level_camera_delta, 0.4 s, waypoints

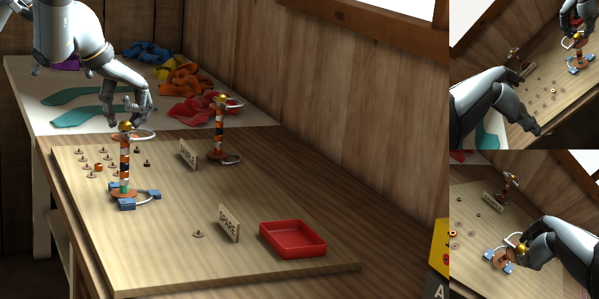R -176 434 1454, -1 100 0, 91 1 41, 29, tips 17 24 124, 26 70 124, 6 69 124, -13 40 66. L -340 389 1656, -1 100 0, -97 -1 -23, 96, tips 17 13 122, 29 -106 123, 6 -107 125, -18 -107 121. Base. Camera 630, 2 32 95, 100 -7 0

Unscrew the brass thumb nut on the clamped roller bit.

R502500502499600500499t500500500i500499500m500500500r500500500 L500500501500500499500 B500500500
